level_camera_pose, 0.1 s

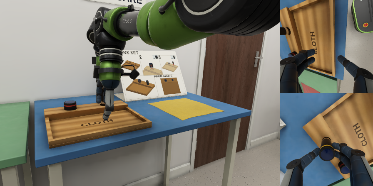R -151 163 787, 1 100 -2, -1 -2 -100, 27, tips 0 -23 145, 12 22 146, -12 22 146. L -103 168 537, -21 92 34, 29 39 -87, 58, tips 0 38 145, 12 -37 146, -12 -37 147. Base. Camera 268, 0 22 97, 100 -2 0
R462541447501600498499498400027t500500500i500500500m500500500 L474542384479592534529539413058t500500500i500500500m500500500 B500500500

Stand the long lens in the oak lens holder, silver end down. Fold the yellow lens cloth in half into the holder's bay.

R462544447500600498499498400013t500512496i500489497m500491497
